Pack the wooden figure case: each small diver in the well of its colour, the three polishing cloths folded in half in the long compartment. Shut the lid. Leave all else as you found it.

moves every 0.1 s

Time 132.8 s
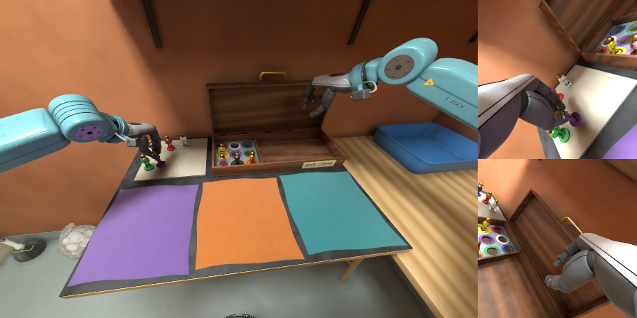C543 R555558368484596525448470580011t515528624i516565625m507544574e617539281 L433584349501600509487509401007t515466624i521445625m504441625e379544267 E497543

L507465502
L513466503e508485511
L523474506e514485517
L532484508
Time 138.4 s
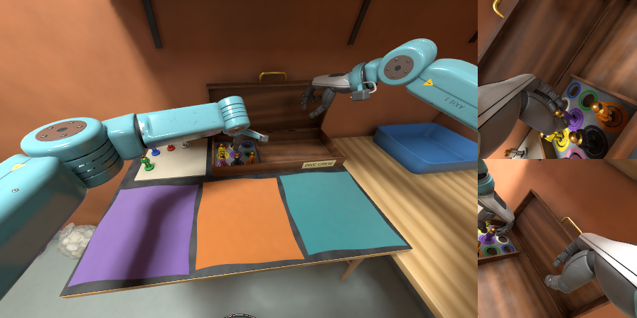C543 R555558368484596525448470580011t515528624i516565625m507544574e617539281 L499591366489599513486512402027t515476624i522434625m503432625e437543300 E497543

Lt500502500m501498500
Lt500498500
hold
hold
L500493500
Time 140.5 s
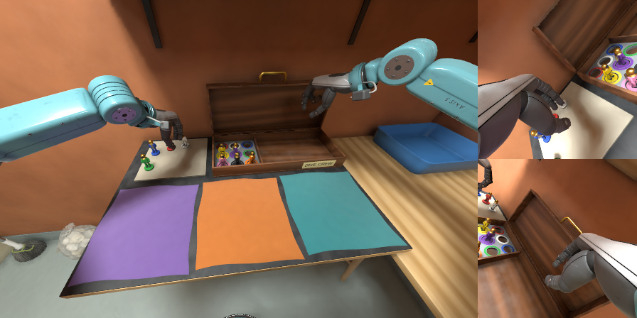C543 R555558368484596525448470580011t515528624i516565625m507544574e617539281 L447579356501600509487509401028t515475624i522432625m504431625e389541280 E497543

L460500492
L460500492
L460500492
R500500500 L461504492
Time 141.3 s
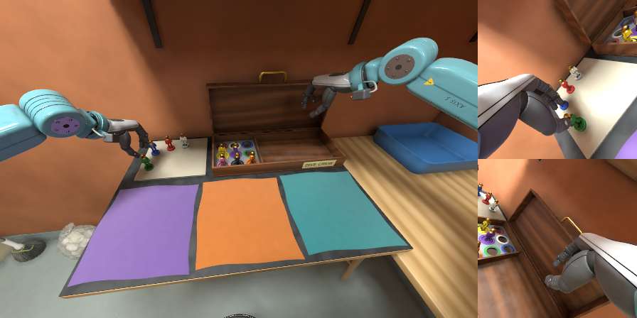C543 R555558368484596525448470580011t515528624i516565625m507544574e617539281 L421583350501600509487509401028t515475624i522432625m504431625e375543262 E497543

L498512500
L500511500
L500510500
L500508500
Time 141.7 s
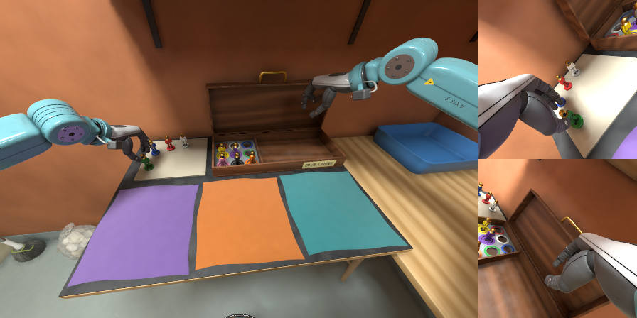C543 R555558368484596525448470580011t515528624i516565625m507544574e617539281 L420588350501600509487509401028t515475624i522432625m504431625e375545262 E497543

L500507500
L500504500
L500502500
hold
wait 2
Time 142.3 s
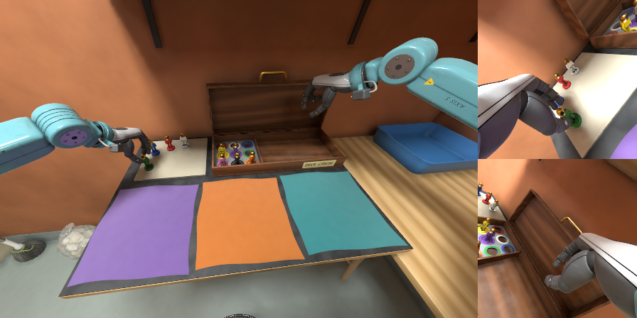C543 R555558368484596525448470580011t515528624i516565625m507544574e617539281 L420590350501600509487509401028t515475624i522432625m504431625e375545262 E497543

Lt500496500i500504500m500504500
hold
Lm500504500
Lt500497500i500504500m500504500
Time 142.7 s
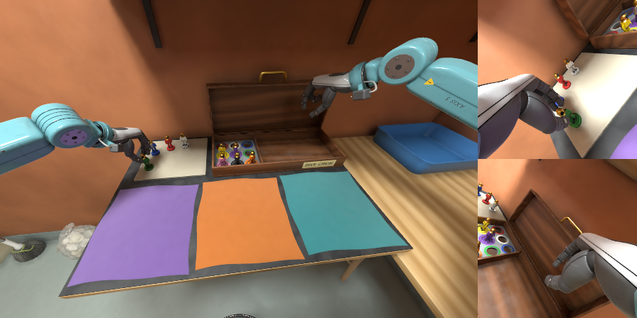C543 R555558368484596525448470580011t515528624i516565625m507544574e617539281 L420590350501600509487509401021t515471624i522436625m504435625e375545262 E497543

Lt500497500i500504500m500504500
Li500504500m500504500
Lt500497500i500504500m500505500
Lt499497500i500504500m500504500
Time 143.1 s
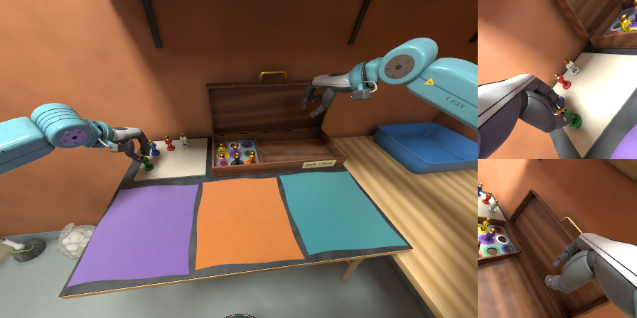C543 R555558368484596525448470580011t515528624i516565625m507544574e617539281 L420590350501600509487509401013t516468624i522440625m504441625e375545262 E497543

Li500504500m500505500
Lt500502500i500504500m500499500
L500501500i500505500m500499500
Lt500501500i500505500
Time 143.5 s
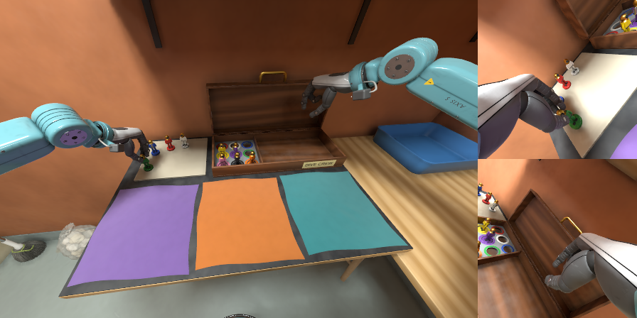C543 R555558368484596525448470580011t515528624i516565625m507544574e617539281 L420590350501600509487509401012t515470624i522445626m504441625e375545262 E497543

Li500505500
Lt500496499i499501499m500502499
Lt500493499i499502498m500503499
Lt500495499i499501499m500502499
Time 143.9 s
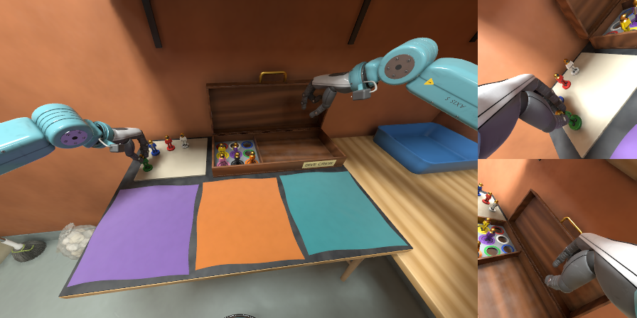C543 R555558368484596525448470580011t515528624i516565625m507544574e617539281 L420590350501600509487509401008t515468624i521447625m504442625e375545262 E497543

Lt500495499i500502499m500502499
Lt500495499i500503499m500503499
Lt500494498i500504498
hold
Lm500503499
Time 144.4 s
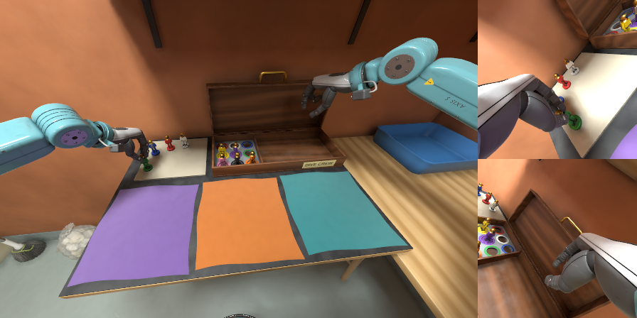C543 R555558368484596525448470580011t515528624i516565625m507544574e617539281 L420590350501600509487509401007t515467624i521448624m504442625e375545262 E497543

Li500503499
hold
L500499500t501494499m500504499
L500495500e500494500
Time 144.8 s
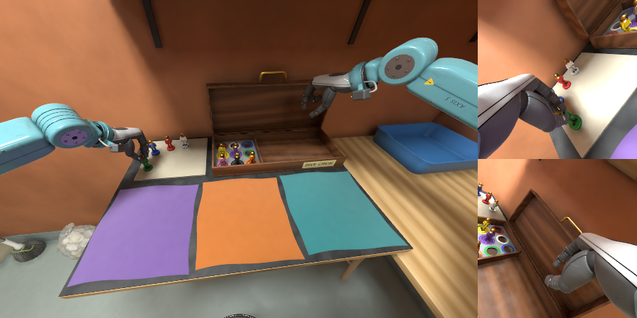C543 R555558368484596525448470580011t515528624i516565625m507544574e617539281 L420590350501600509487509401006t515467624i521449624m504442625e375545262 E497543

L500488500
L500478500t500494499
L502471500t499495499
L506466501
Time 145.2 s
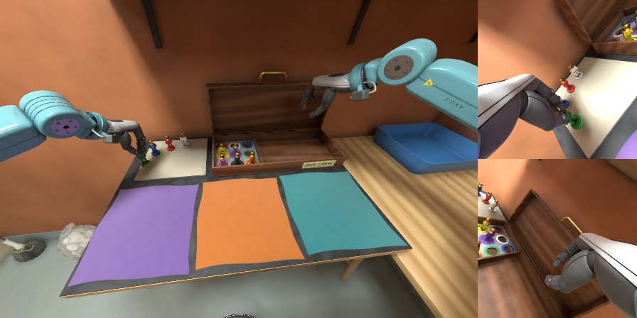C543 R555558368484596525448470580011t515528624i516565625m507544574e617539281 L420582350501600509487509401005t516466624i521449624m504443625e375542262 E497543

L512465503i499503500m501504499
L524474505m501504498
L534485507
L539493507t500493498m500505498
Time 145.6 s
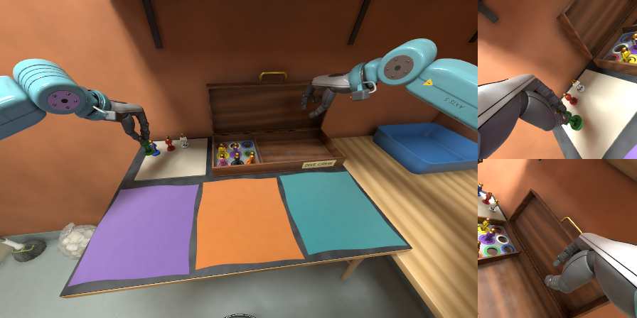C543 R555558368484596525448470580011t515528624i516565625m507544574e617539281 L429571352501600509487509401005t515466624i521450625m504443625e379539269 E497543

L539495507e519493523
L539496507e521492523
L539497508
L540498508
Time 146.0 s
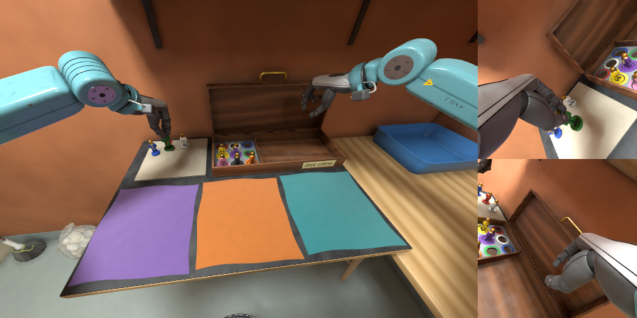C543 R555558368484596525448470580011t515528624i516565625m507544574e617539281 L444570355501600509487509401004t515466624i521450625m504443625e388536279 E497543

L540498508
L539498508
L539499507
L539500507e529495518
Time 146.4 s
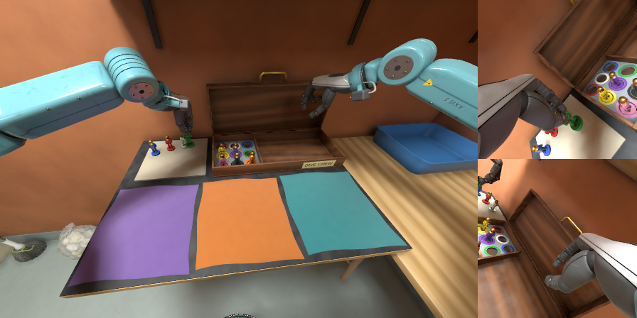C543 R555558368484596525448471580011t515528624i516565625m507544574e617539281 L462569358501600509487509401004t515466624i521450625m504443625e400535288 E497543

L540501508e531495517
L540501508e533496516
L539501507
L539501507
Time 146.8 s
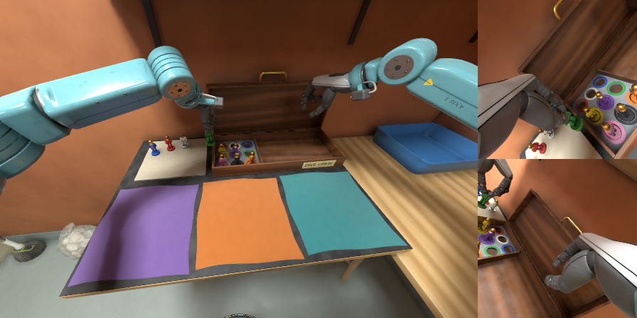C543 R555558368484596525448470580011t515528624i516565625m507544574e617539281 L479569362501600509487509401004t515466624i521450625m504443625e414533294 E497543

L539502508
L540502508
L539503508
L539504507e538499505
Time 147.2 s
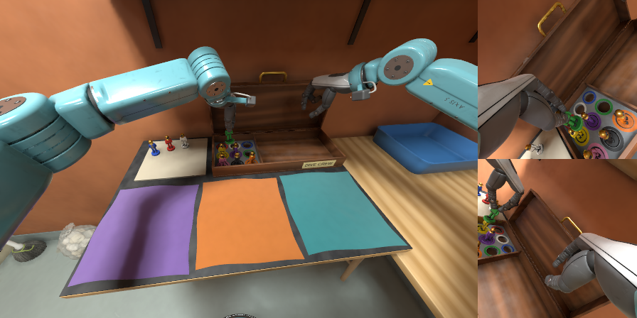C543 R555558368484596525448471580011t515528624i516565625m507544574e617539281 L495570365500600508487508401004t515466624i521450625m504443625e430534299 E497543

L538506507e538499503
L533513506
L527522505
L516528503t499493498m501505497
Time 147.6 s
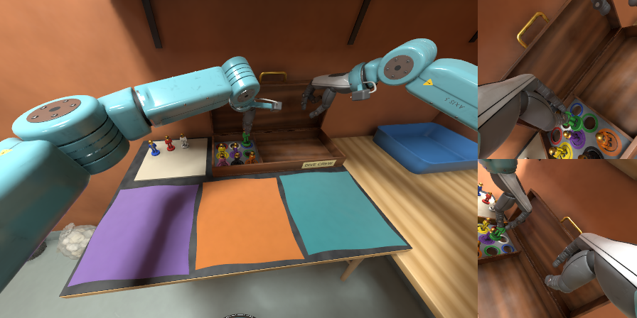C543 R555558368484596525448471580011t515528624i516565625m507544574e617539281 L509576367500600508487508401004t515466624i521450625m504443625e444536300 E497543

L507529502
L501525501
L501517500m500506498
L501509500
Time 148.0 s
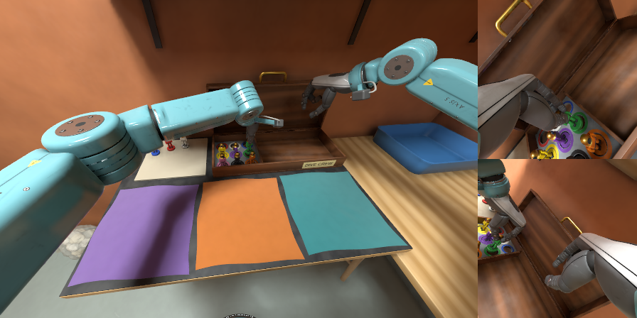C543 R555558368484596525448470580011t515528624i516565625m507544574e617539281 L511586368501600509487509401005t515466624i521450625m504443625e446541300 E497543

L500503500
hold
hold
hold
L500500500501500500500
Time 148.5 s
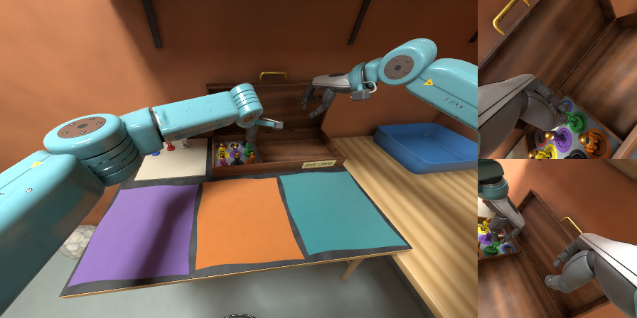C543 R555558368484596525448470580011t515528624i516565625m507544574e617539281 L511586368501600509487509401004t515466624i521450625m504443625e446542300 E497543

L501501500503500500500
L501501499504500501500
L501501499505500502500
L502501499505500502500
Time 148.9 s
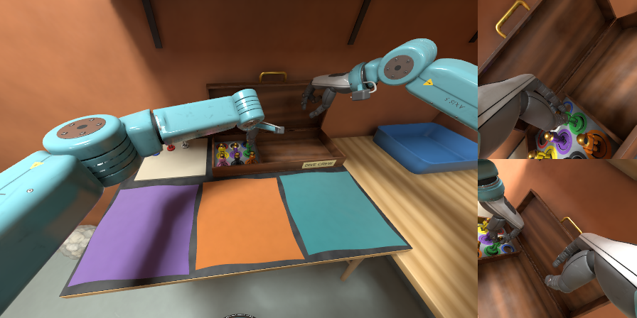C543 R555558368484596525448470580011t515528624i516565625m507544574e617539281 L512587368499599515487515402004t515466624i521450625m504443625e445542300 E497543

L502501499505500501500
L501501500505500501500e499497500
L500501500504500501500
hold
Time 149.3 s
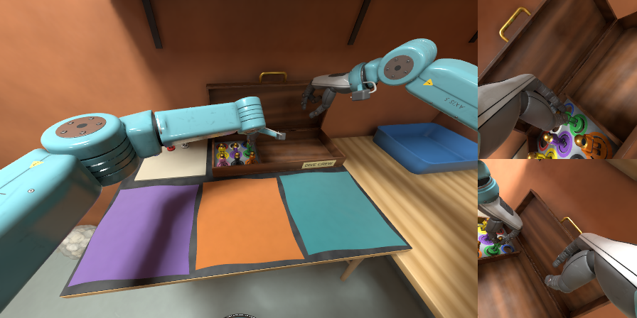C543 R555558368484596525448470580011t515528624i516565625m507544574e617539281 L512587368498598521487520403004t515466624i521450625m504443625e445542300 E497543

L500502500
L500503501
L500504500
L500505500
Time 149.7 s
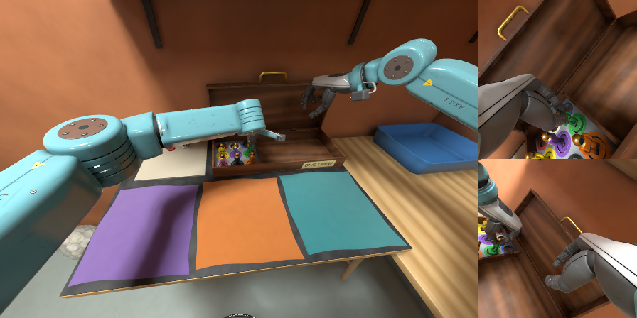C543 R555558368484596525448470580011t515528624i516565625m507544574e617539281 L512589368498598521487521403004t515466624i521450625m504443625e445542300 E497543

L500506500
L500505500
L500503500
L500502500
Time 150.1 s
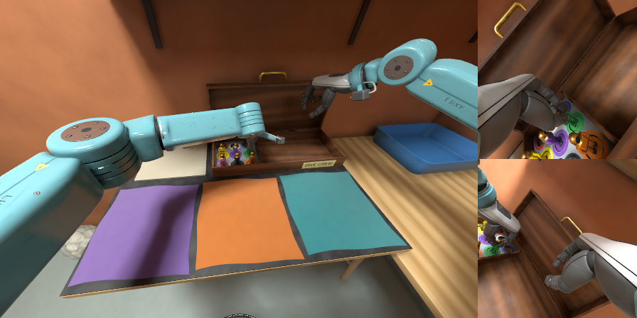C543 R555558368484596525448470580011t515528624i516565625m507544574e617539281 L512590368498598521487521403004t515466624i521450625m504443625e445543300 E497543

hold
hold
Lt500497499i500501500m500503499
Lt500501500i500501500m500501500
Li500499500m500499500
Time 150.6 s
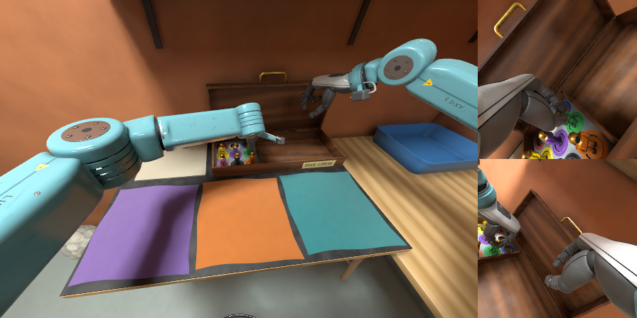C543 R555558368484596525448470580011t515528624i516565625m507544574e617539281 L512590368498598521487521403005t515467624i521449625m503443626e445544300 E497543

Lt500501500i500498500m500498500
Lt500502500i500497500m500497500
Lt500503500i500496500m500497500
L500500500t500509500i500486500m500491499
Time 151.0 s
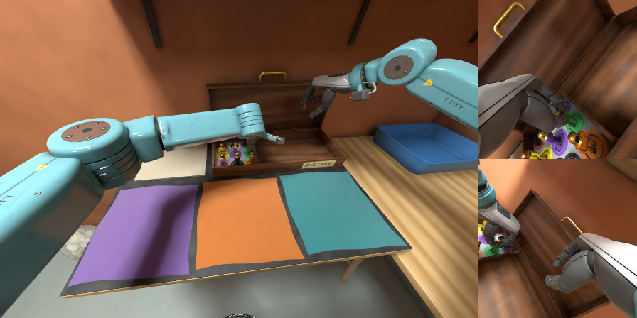C543 R555558368484596525448470580011t515528624i516565625m507544574e617539281 L512591368498598521487521403010t515469624i521447625m503440626e445544300 E497543

Li500486500
Lt501504500i500488500
Lm501498500
hold
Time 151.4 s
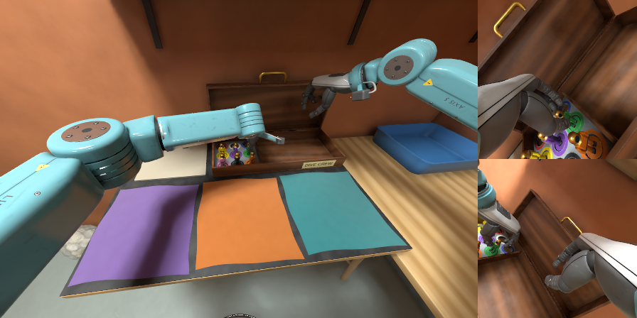C543 R555558368484596525448470580011t515528624i516565625m507544574e617539281 L512591368498598521487521403027t515475624i521433625m504432625e445544300 E497543

Lt500499500
hold
hold
L500493500
L499486500
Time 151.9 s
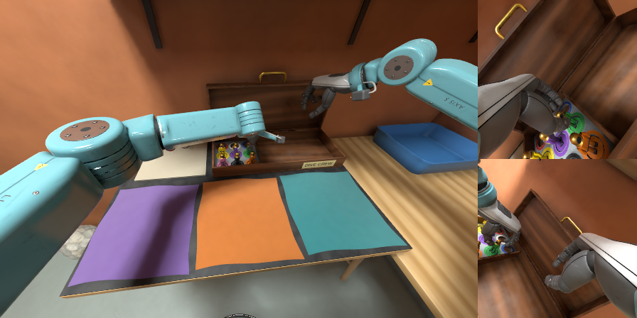C543 R555558368484596525448470580011t515528624i516565625m507544574e617539281 L512589368498598521487521403027t515474624i521432625m504432625e445543300 E497543

L493478500499500500500
L485475501498500500500
L474480502496500499500
L465488503495500498500
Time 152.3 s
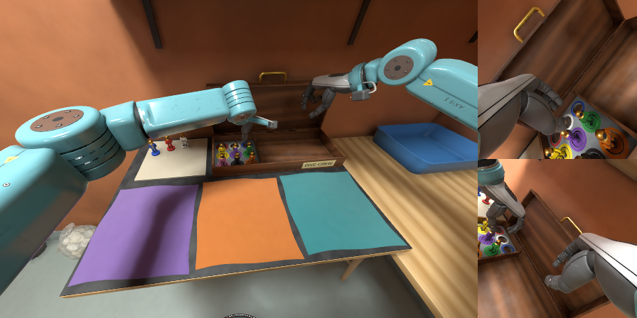C543 R555558368484596525448470580011t515528624i516565625m507544574e617539281 L504580368498598517487517402027t515474624i521432625m504432625e439539300 E497543

L461494503494500498500e468494498
L460496503495500499500
L460496502496500499500
L460498502496500499500
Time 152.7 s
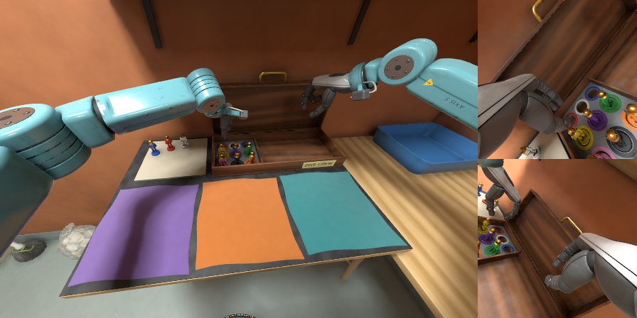C543 R555558368484596525448470580011t515528624i516565625m507544574e617539281 L488578369501599511487511401027t515474624i521432625m504432625e425537298 E497543

L460499502
L461499501
L461500500e470499489
L460500501e471498488
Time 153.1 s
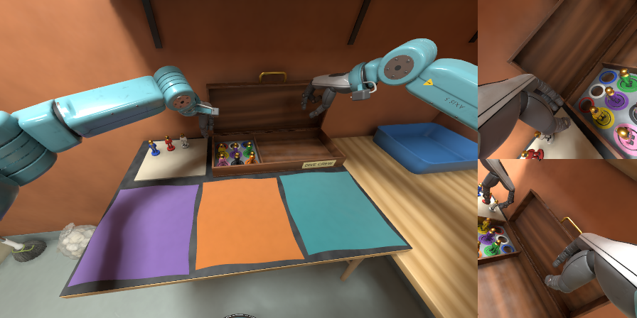C543 R555558368484596525448470580011t515528624i516565625m507544574e617539281 L471578369501600509487509401027t515474624i521432625m504432625e413538295 E497543

L460500503
L462500506499500500500
L465501513
L468502520
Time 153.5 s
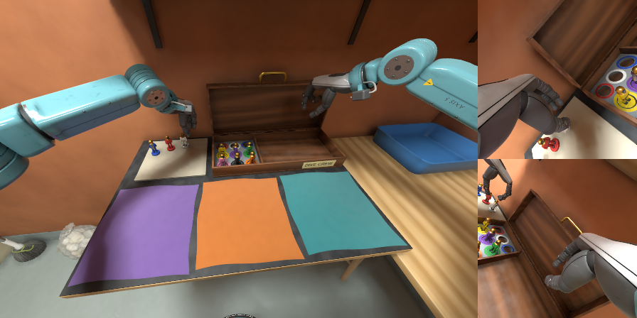C543 R555558368484596525448470580011t515528624i516565625m507544574e617539281 L456578373501600509487509401027t515474624i521432625m504432625e404539290 E497543

L470507523
L473511522
L480513516
L489513509
